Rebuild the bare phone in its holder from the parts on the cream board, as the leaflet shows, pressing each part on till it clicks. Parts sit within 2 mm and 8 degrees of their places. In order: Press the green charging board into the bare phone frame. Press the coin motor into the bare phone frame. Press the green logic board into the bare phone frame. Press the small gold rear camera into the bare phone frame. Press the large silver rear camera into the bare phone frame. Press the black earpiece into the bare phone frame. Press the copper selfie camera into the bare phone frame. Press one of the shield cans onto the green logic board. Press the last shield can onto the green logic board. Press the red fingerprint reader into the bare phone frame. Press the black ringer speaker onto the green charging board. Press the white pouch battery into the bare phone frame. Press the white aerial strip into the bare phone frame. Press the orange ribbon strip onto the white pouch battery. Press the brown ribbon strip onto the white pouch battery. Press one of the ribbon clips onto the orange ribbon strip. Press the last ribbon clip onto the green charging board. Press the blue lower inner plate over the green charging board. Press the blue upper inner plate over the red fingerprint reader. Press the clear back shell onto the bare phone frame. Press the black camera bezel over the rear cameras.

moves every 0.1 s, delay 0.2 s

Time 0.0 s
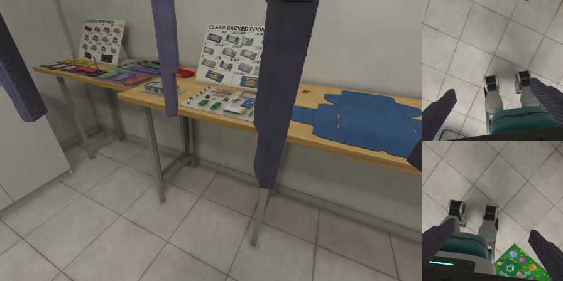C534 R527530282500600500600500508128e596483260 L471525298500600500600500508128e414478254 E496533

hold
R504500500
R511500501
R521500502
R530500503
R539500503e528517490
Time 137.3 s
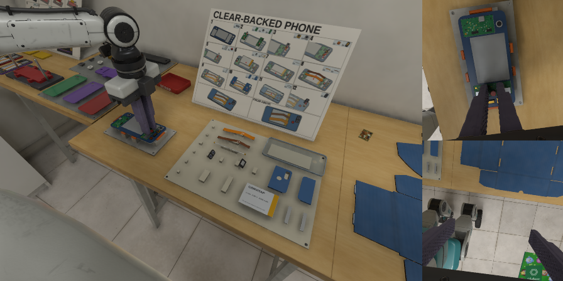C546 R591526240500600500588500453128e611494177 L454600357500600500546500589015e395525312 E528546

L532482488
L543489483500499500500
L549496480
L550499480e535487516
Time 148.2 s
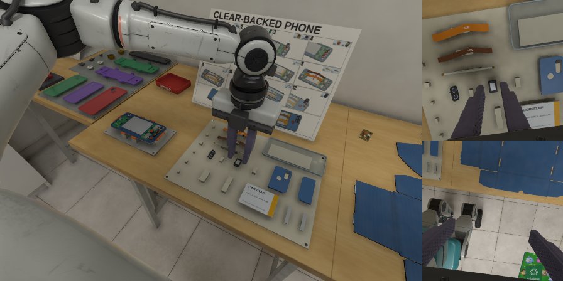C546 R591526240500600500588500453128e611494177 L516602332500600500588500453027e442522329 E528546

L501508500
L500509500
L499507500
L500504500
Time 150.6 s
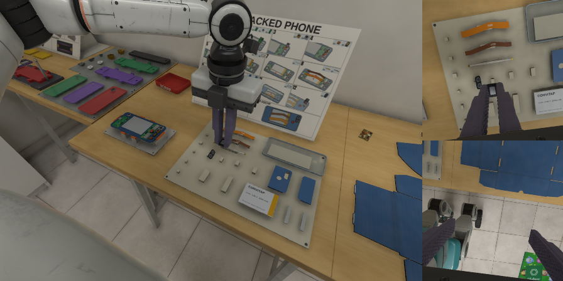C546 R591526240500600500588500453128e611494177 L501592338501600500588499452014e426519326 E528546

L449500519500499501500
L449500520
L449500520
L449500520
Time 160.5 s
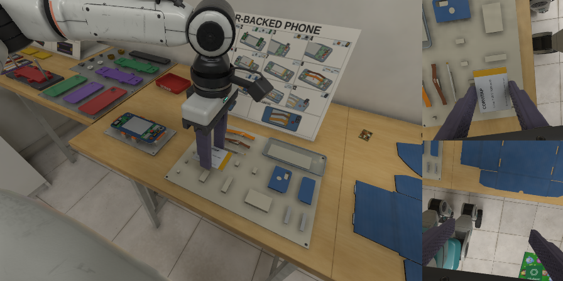C546 R591526240500600500588500453128e611494177 L495592328500600500454500411055e417522324 E528546

L456500532e468507485
L455500532
L455499533
L456500533
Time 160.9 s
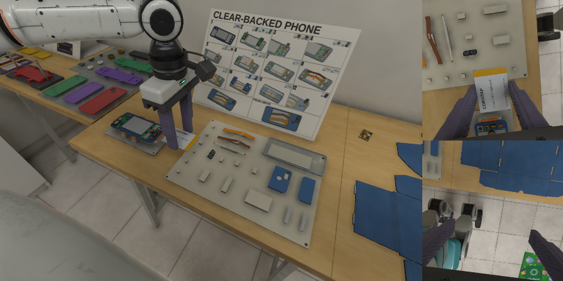C546 R591526240500600500588500453128e611494177 L475592342500600500454500411055e402525318 E528546

L456500532
L458502530
L461505527
L470511522
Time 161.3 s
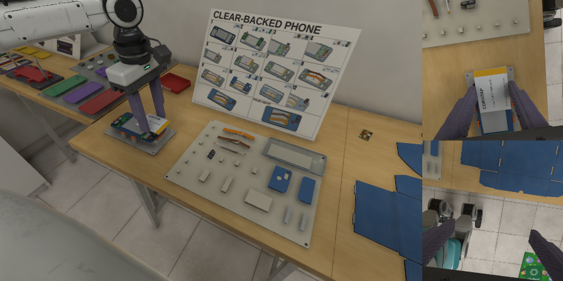C546 R591526240500600500588500453128e611494177 L455592356500600500454500411055e394529312 E528546

L480516515e496502497
L490516507
L497511503
L500506500
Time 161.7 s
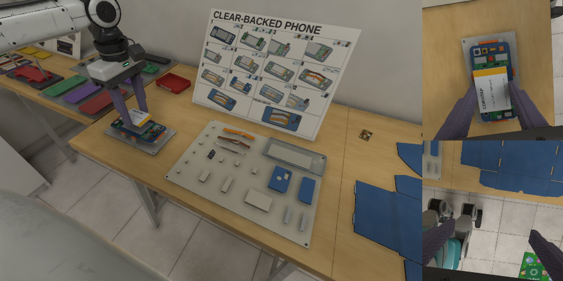C546 R591526240500600500588500453128e611494177 L444598364500600500454500411055e391531310 E528546

hold
hold
hold
L500504500
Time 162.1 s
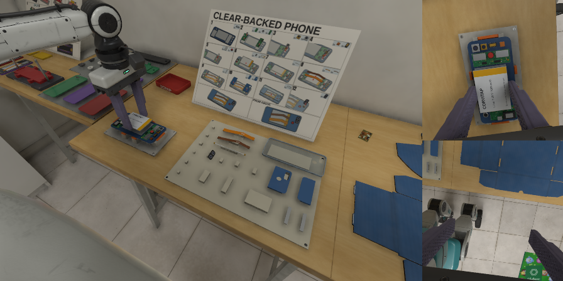C546 R591526240500600500588500453128e611494177 L443600365500600500454500411055e391532310 E528546

L501507500
L500508500
L500506500
L500505500
L500506500
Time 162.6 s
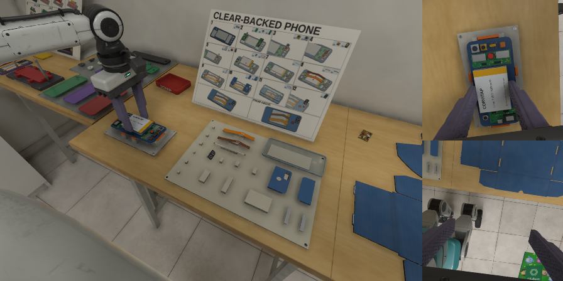C546 R591526240500600500588500453128e611494177 L444603365500600500454500411055e391533311 E528546

L500509500
L500512500
L500512500
hold
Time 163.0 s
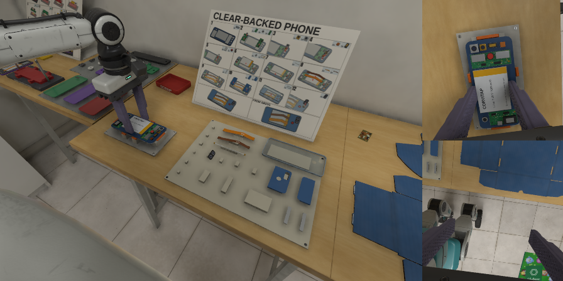C546 R591527240500600500588500453128e611494177 L444604365500600501454501411055e391533311 E528546

hold
L500510500500500500510
L500507500500500500506
L500504500
L500502500
L500501501
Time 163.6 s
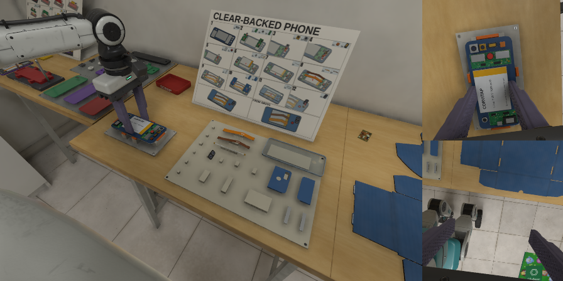C546 R591527240500600500588500453128e611494177 L443604365499600500454500411055e392533311 E528546

hold
hold
hold
L500494500
L501486500
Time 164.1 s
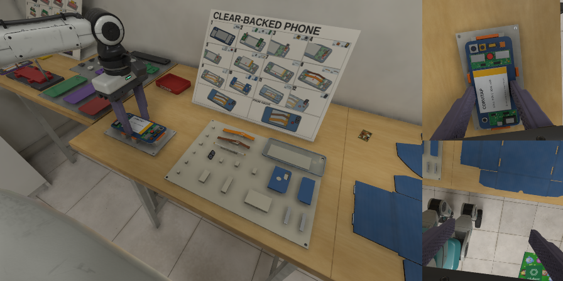C546 R591526240500600500588500453128e611494177 L443604365500600500454500411061e391533311 E528546

L508479498
L517476495500500500460
L531480491500500500460e514489510
L542487488500500500460e520488514
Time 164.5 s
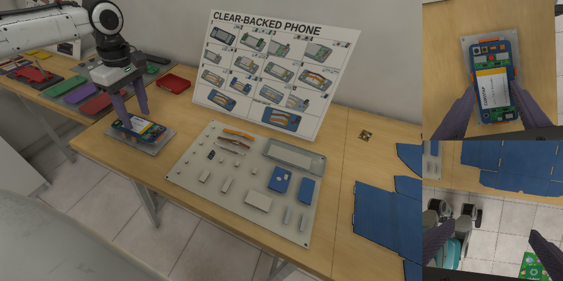C546 R591526240500600500588500453128e611494177 L447596364500600500454500411061e393531312 E528546

L549494486500500500460e524490516
L551499484499500500479e529492518
L552501484e532494518
L552500485e533493516
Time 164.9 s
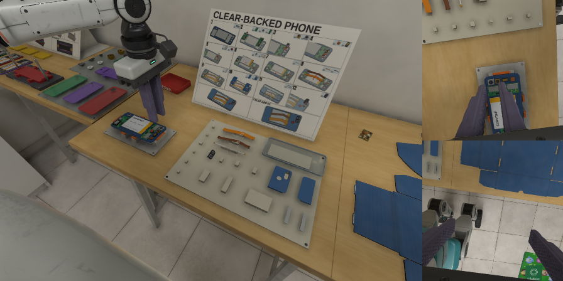C546 R591526240500600500588500453128e611494177 L467592358499600500454500411021e403526319 E528546

L552500485500500499500e537492515
L552500485
L552501484
L550503485
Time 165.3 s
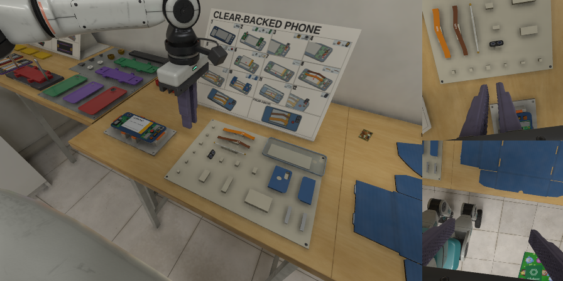C546 R591526240500600500588500453128e611494177 L490592351499600500454500411014e420523326 E528546

L543510487
L535517490e531504505
L520520494e519505503
L508520498e508507502
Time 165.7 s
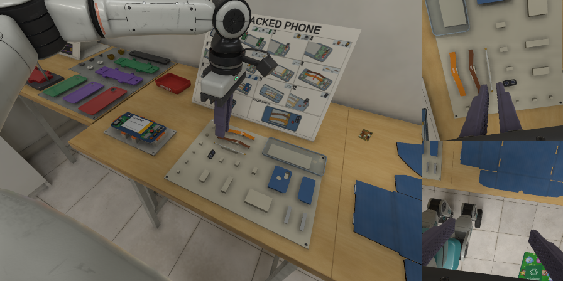C546 R591526240500600500588500453128e611494177 L509596345499600500454499411014e436524329 E528546

L501515499
L500508500
hold
hold
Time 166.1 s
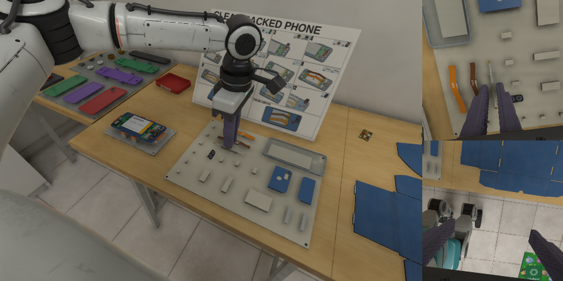C546 R591526240500600500588500453128e611494177 L511602345500600500454500411014e438526330 E528546

L500500500
hold
L500501500
L500504500
L500507500
L501508500
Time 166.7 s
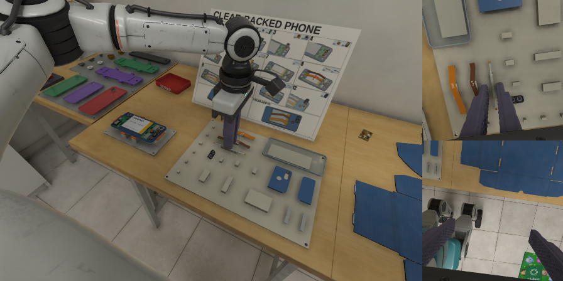C546 R591526240500600500588500453128e611494177 L511603345500600500454500411014e438526330 E528546

L501508500
L500507500
L500505500
hold
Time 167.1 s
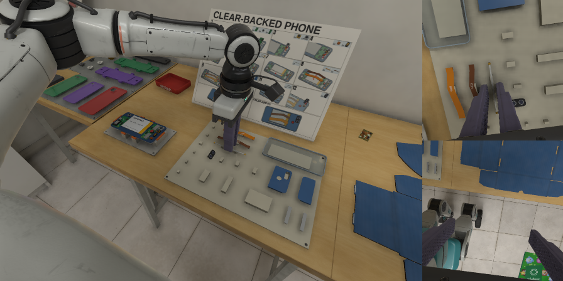C546 R591526240500600500588500453128e611494177 L512606345500600500454500411014e439528330 E528546

hold
L500500500500500500486
hold
hold
hold
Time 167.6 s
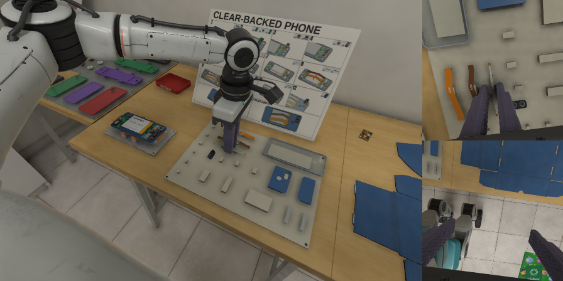C546 R591526240500600500588500453128e611494177 L512607345500600500454500411014e439528330 E528546

hold
hold
L500493500
L499485500
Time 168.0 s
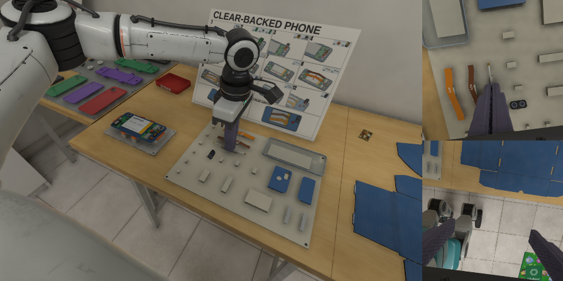C546 R591526240500600500588500453128e611494177 L512607345500600500454500411001e439528330 E528546

L495476500
L489470502500501500500
L475472505e477486495
L460479507e463489492
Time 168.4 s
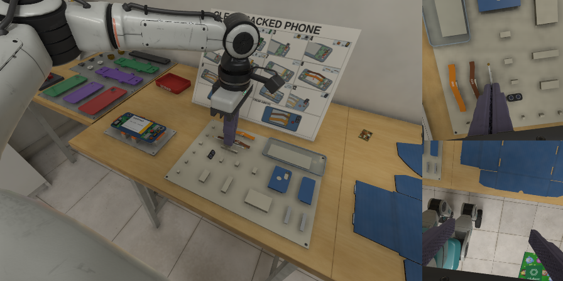C546 R591526240500600500588500453128e611494177 L509597345500600500453500412001e436525329 E528546

L450489509
L447497510
L446500510
L446500509
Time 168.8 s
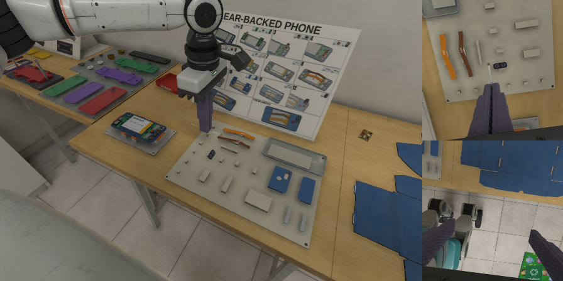C546 R591526240500600500588500453128e611494177 L492592348501600500453500412001e423522326 E528546

L445500509500501501500
L446500510e464506479
L446500510e467507478
L447501510e469509477
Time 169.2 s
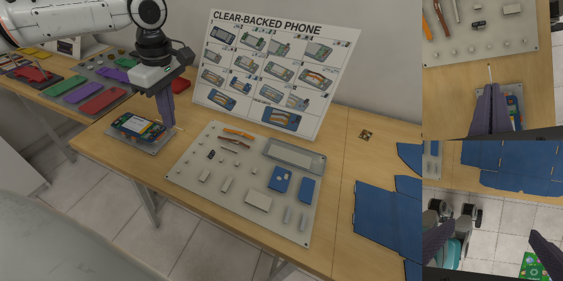C546 R591526240500600500588500453128e611494177 L465592353501600500452500412001e399527316 E528546

L451504509e474510479
L458508507e480509482
L471514505
L485517503
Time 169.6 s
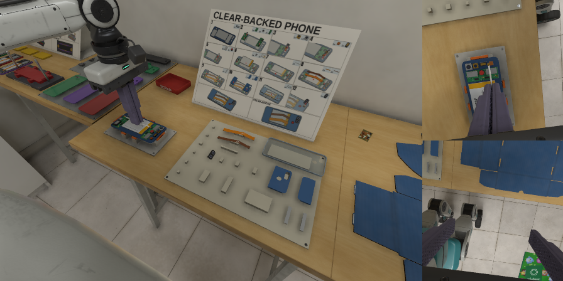C546 R591526240500600500588500453128e611494177 L444594356500600500452500412001e388531307 E528546

L494514502
L498508501
L500503500
hold
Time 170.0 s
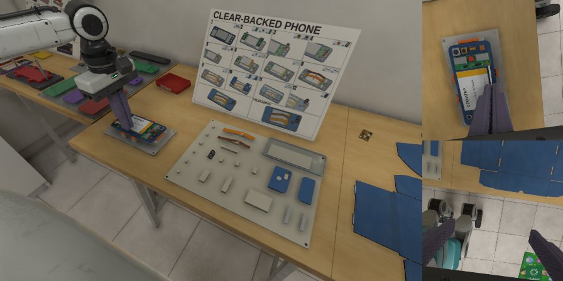C546 R591526240500600500588500453128e611494177 L440599357500600500452500412001e386533305 E528546

hold
L500503500
L501506500500501500500
L501507500
L500506501
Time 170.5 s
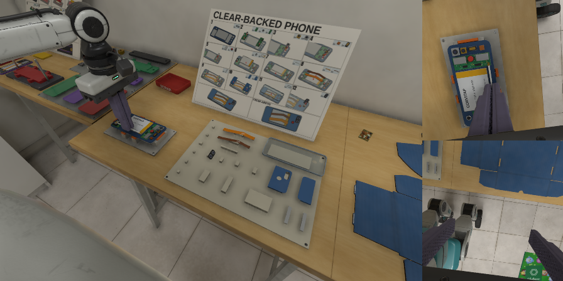C546 R591526240500600500588500453128e611494177 L440600357500600500452500412001e386533305 E528546

L500504501
L500502500500500500510
L500501500500500500507
hold
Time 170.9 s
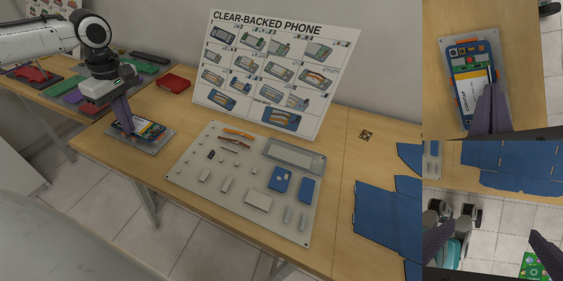C546 R591526240500600500588500453128e611494177 L440603357500600500451500413001e386534305 E528546

hold
hold
hold
hold
hold
